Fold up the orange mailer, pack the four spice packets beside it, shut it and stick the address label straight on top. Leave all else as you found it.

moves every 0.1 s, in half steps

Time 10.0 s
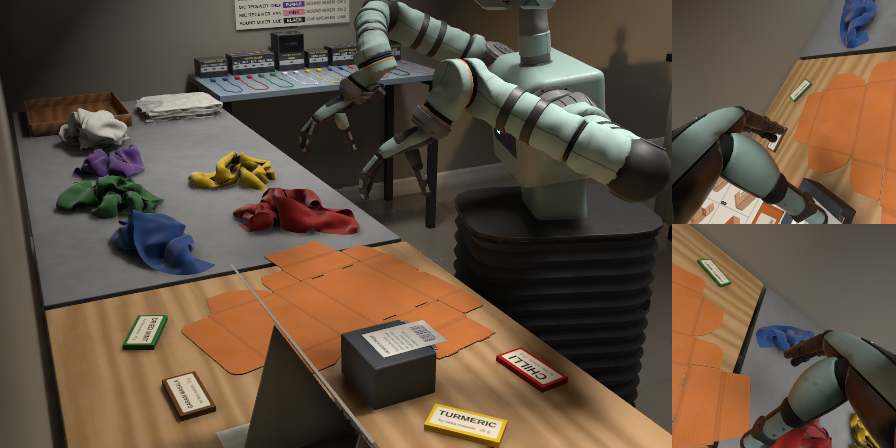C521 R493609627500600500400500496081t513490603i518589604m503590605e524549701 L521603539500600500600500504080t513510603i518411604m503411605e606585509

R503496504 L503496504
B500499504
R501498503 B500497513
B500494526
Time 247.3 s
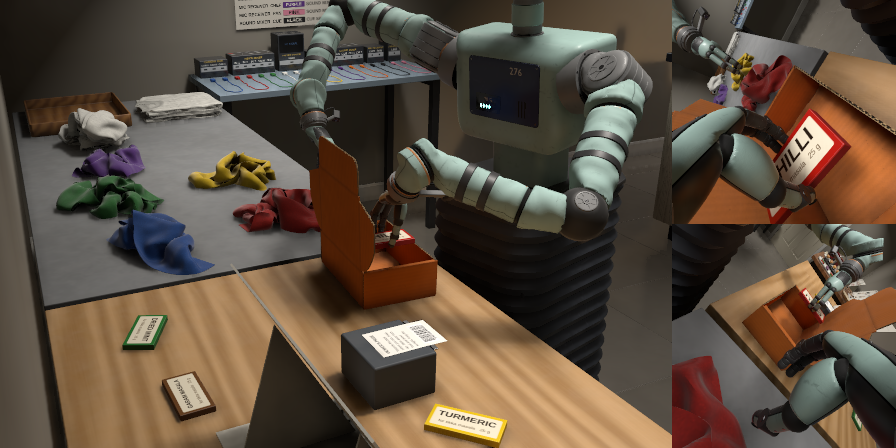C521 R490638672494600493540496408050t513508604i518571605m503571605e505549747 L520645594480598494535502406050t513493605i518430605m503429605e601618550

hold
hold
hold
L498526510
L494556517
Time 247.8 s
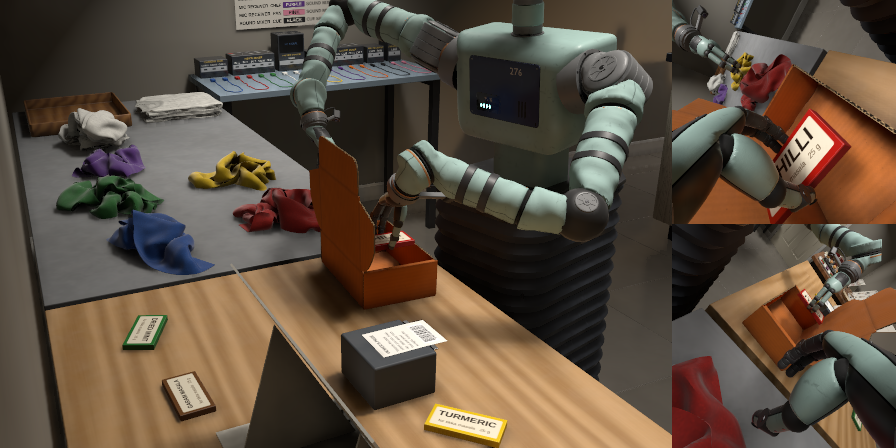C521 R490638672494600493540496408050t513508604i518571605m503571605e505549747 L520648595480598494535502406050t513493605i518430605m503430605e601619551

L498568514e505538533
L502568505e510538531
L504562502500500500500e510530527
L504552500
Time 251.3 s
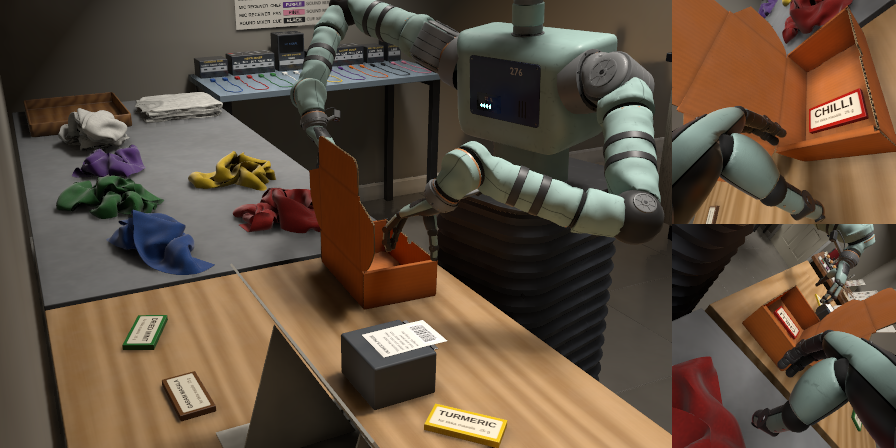C521 R490638672494600493540496408050t513508604i518571605m503571605e505549747 L533642567494600493587502451076t513505605i518416605m503416606e621617542

L547498390503440495500
L544500397501438498500
L544500397500438500500
L544500395498440499500
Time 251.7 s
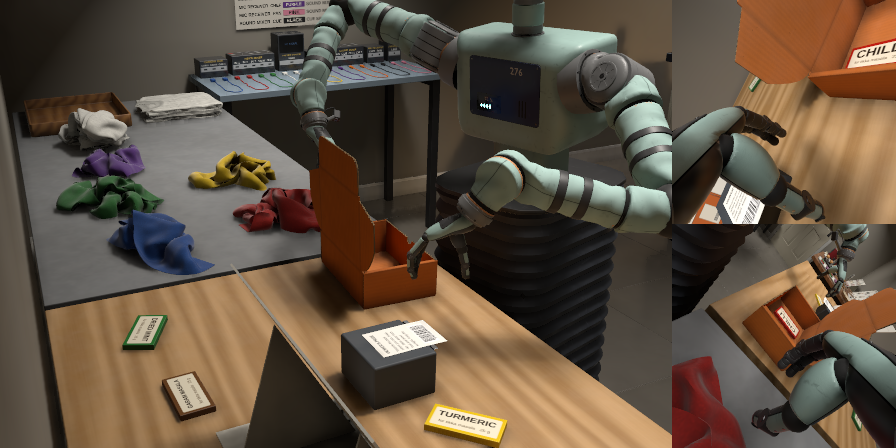C521 R490638672494600493540496408050t513508604i518571605m503571605e505549747 L542643543499600494600501495076t513505605i518416605m503416606e636613539

L542500391498440499500e538494500
L538502390498438499500
L533502392498438499500
L524504392498438499500
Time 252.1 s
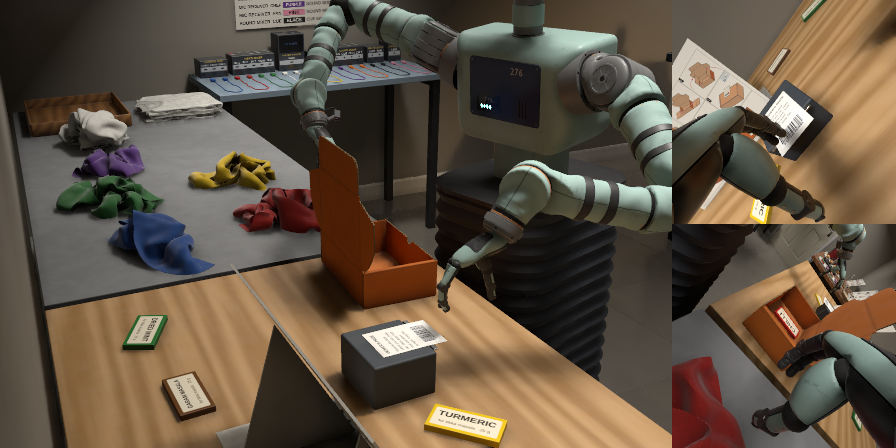C521 R490638672494600493540496408050t513508604i518571605m503571605e505550747 L550643519502600494591500541076t513505605i518416605m503416606e643611539

L512508393498440499500
L501512393498444499500
L488522393497446501500
L476532394497444501500
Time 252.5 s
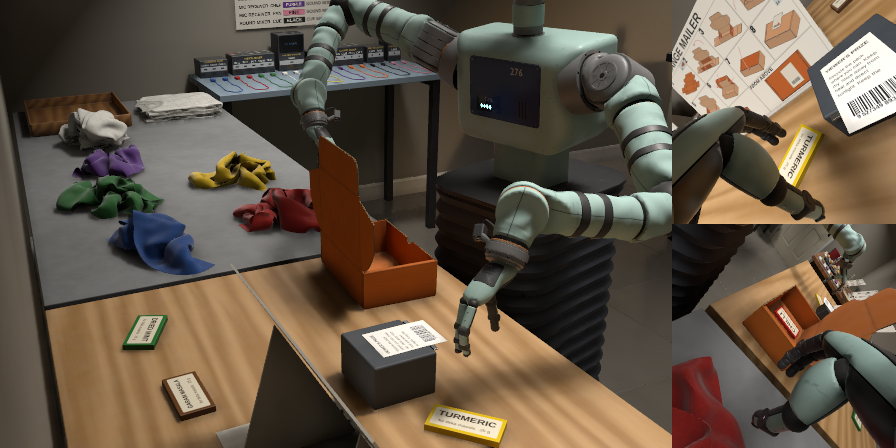C521 R490638672494600493540496408050t513508604i518571605m503571605e505550747 L549648495504600496565500576076t513505605i518416606m503416606e634611538

L467538394496444498500
L463540404496450498500
L475524444496470500500
L492506485496490500500
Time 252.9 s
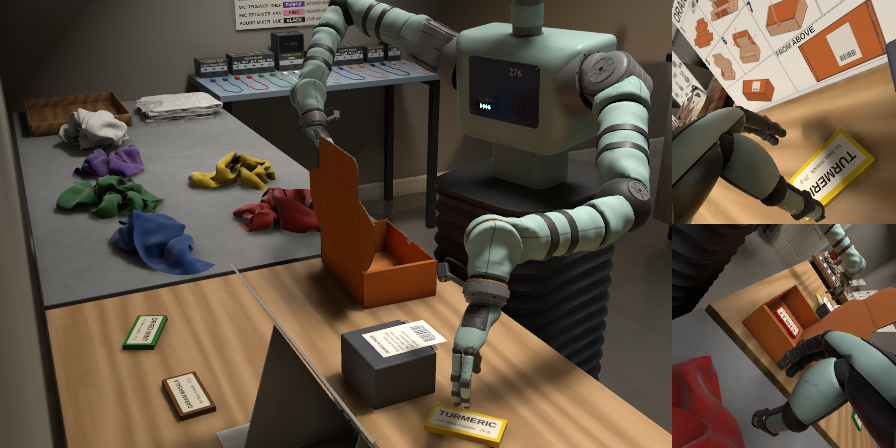C521 R489638672494600493540496408050t513508604i518571605m503571605e505550747 L543654479506600498541499591076t513505605i518416606m503416606e614610539

hold
hold
hold
hold
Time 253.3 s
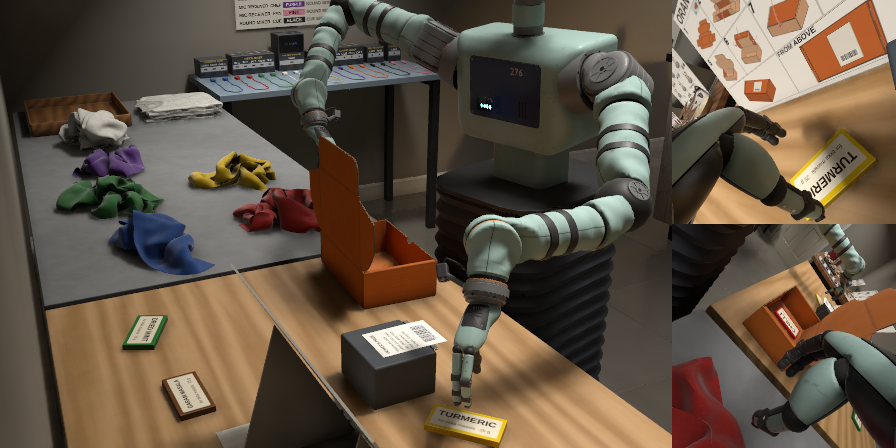C521 R490638672494600493540496408050t513508604i518571605m503571605e505550747 L543654479506600497540501592076t513505605i518416606m503416606e614610539

L497498501
hold
hold
hold
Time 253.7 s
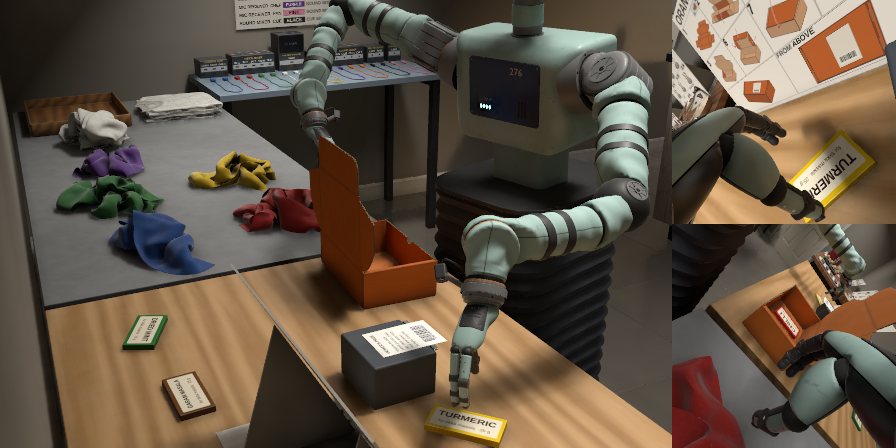C521 R490638672494600493540496408050t513508604i518571605m503571605e505550747 L542654479506600496540501591076t513505605i518416606m503416606e614610540

L502526501
L500554500
L500556500
L502546501
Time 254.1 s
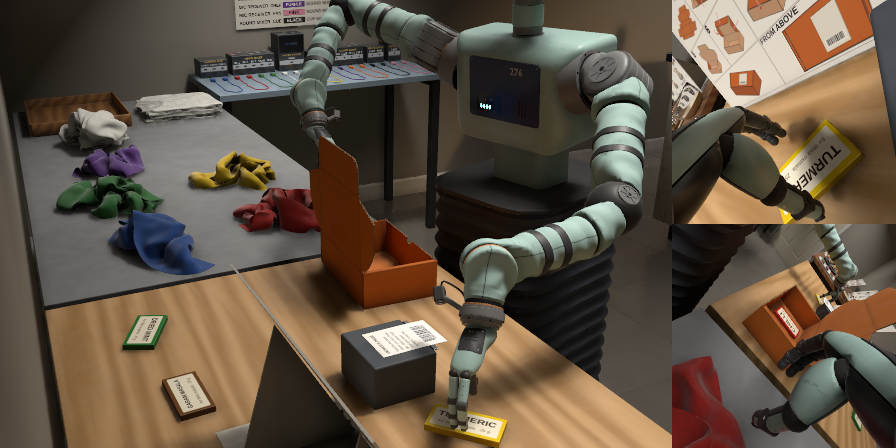C521 R490638672494600493540496408050t513508604i518571605m503571605e505550747 L542664478506600497540501591076t513505605i518416606m503416606e612612541

L502536501
L504528502
L503514504
hold
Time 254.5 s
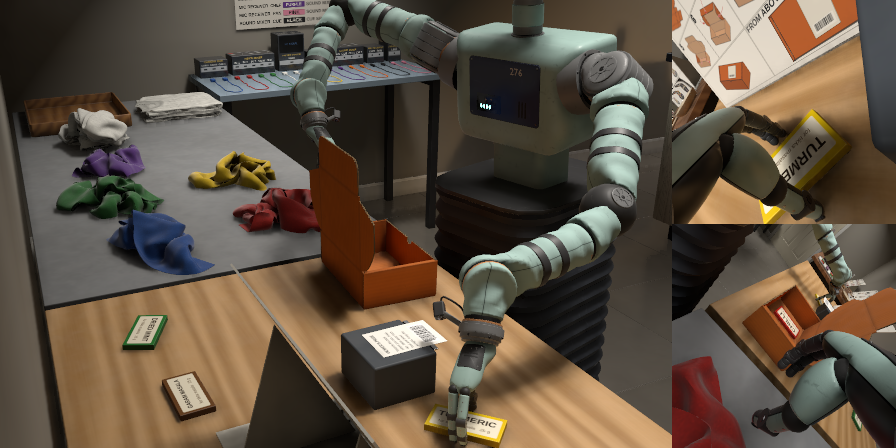C521 R490638672494600493540496408050t513508604i518571605m503571605e505550747 L542671479506600496540501591076t513505605i518416606m503416606e610614543

L502498501
hold
Lt500498500i500502500m500502500
Lt500492500i500508500m500508500
Lt500488500i500511500m500511500
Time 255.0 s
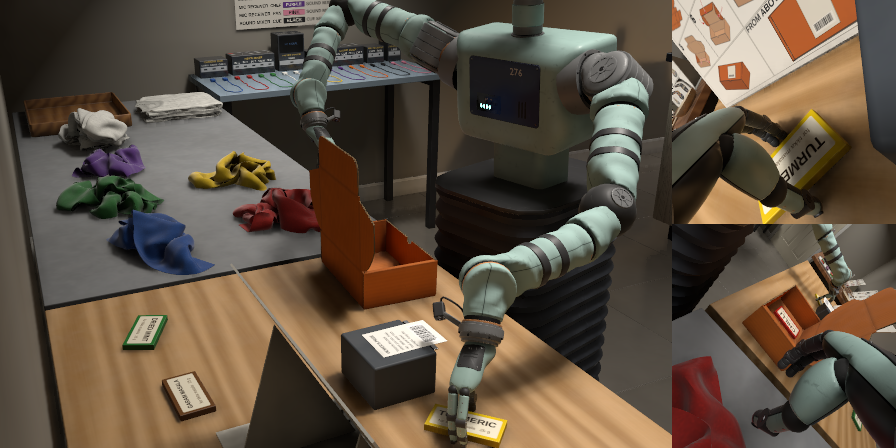C521 R490638672494600493540496408050t513508604i518571605m503571605e505550747 L542671479506600496540501591066t513500605i518422606m503421606e610614543

Lt500489500i500510500m500511500
Lt500490500i500510500m500511500
Lt500497500i500502500m500501500
Lt500490500i500504500m500501500
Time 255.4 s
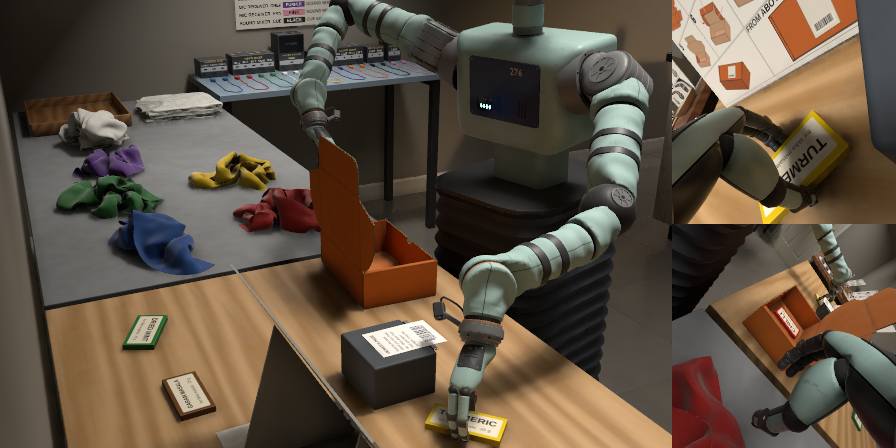C521 R490638672494600493540496408050t513508604i518571605m503571605e505550747 L542671479506600496540501591053t513494605i518428606m503428606e610614543

Lt501483499i500507500m500503499
L502496501i500509500
L502490501t501484498i499511499m500506499
L502482501m500507499
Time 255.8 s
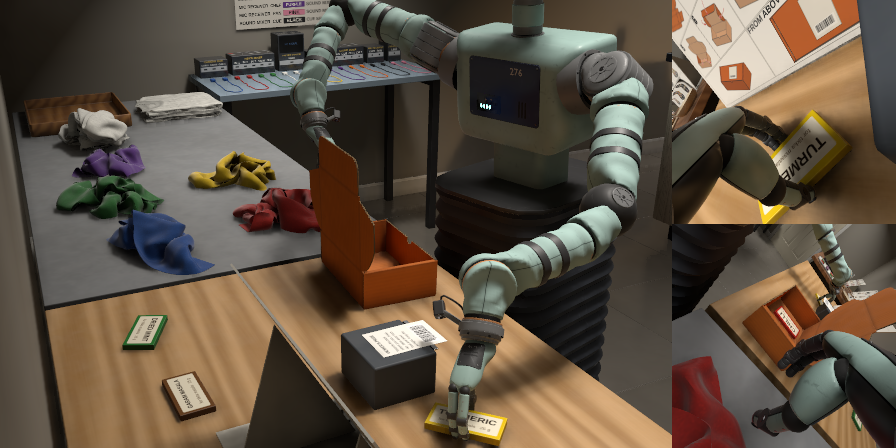C521 R490638672494600493540496408050t513508604i518571605m503571605e505550747 L542670479506600496540501591050t513491605i518428606m503428605e610614543

L502458501
L505434503i500510499m500506499
L517416506
L526410514500504500500
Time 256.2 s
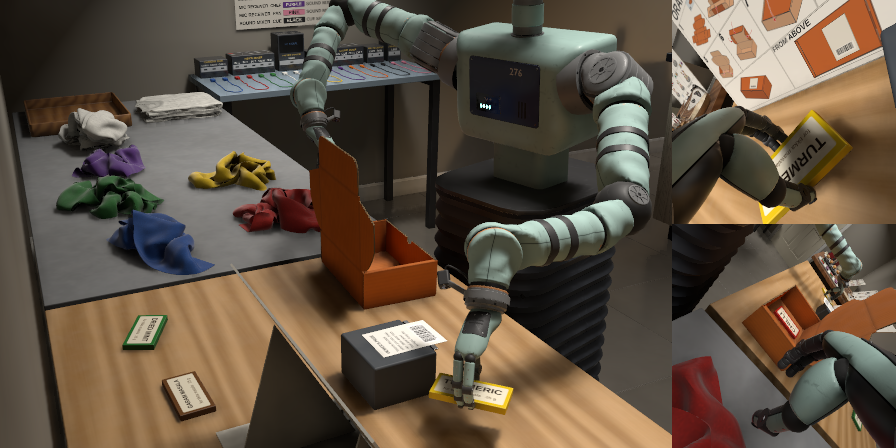C521 R490638672494600493540496408050t513508604i518571605m503571605e505550747 L544655479506600496541501591050t513492605i518429605m503429605e615612540

L529428542501526498500e567492485
L529452575501550498500
L525468608503560499500
L520474633503562499500
